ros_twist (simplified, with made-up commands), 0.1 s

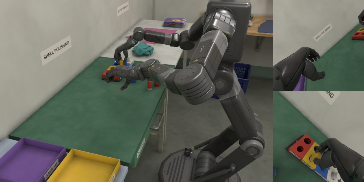R 590 -224 867, 5 1 -100, 99 13 6, 18, tips 15 29 124, 21 62 126, 4 63 125, -12 55 122, -27 58 109. L 425 256 981, 47 -12 -87, -85 22 -49, 51, tips 15 -14 124, 21 -80 126, 4 -79 126, -12 -80 121, -28 -82 109. Base. Camera 11 1246 1553, 27 -83 -50, -95 -30 -1

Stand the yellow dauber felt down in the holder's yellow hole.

right_twist: {linear: {x: 0.002, y: -0.001, z: -0.024}, angular: {x: 0.00, y: 0.00, z: 0.00}}
right_gripper: {position: 0.003}
right_thumb: {thumb_x: 0.000, thumb_y: 0.000, thumb_z: 0.000}
right_index: {index_x: 0.000, index_y: 0.000, index_z: 0.000}
right_middle: {middle_x: 0.000, middle_y: 0.000, middle_z: 0.000}
right_ring: {ring_x: 0.000, ring_y: 0.000, ring_z: 0.000}
right_little: {little_x: 0.000, little_y: 0.000, little_z: 0.000}
left_twist: {linear: {x: 0.000, y: 0.000, z: 0.000}, angular: {x: 0.00, y: 0.00, z: 0.00}}
left_gripper: {position: 0.051}
left_thumb: {thumb_x: 0.000, thumb_y: 0.000, thumb_z: 0.000}
left_index: {index_x: 0.000, index_y: 0.000, index_z: 0.000}
left_middle: {middle_x: 0.000, middle_y: 0.000, middle_z: 0.000}
left_ring: {ring_x: 0.000, ring_y: 0.000, ring_z: 0.000}
left_little: {little_x: 0.000, little_y: 0.000, little_z: 0.000}
cmd_vel: {linear: {x: 0.000, y: 0.000}, angular: {z: 0.00}}
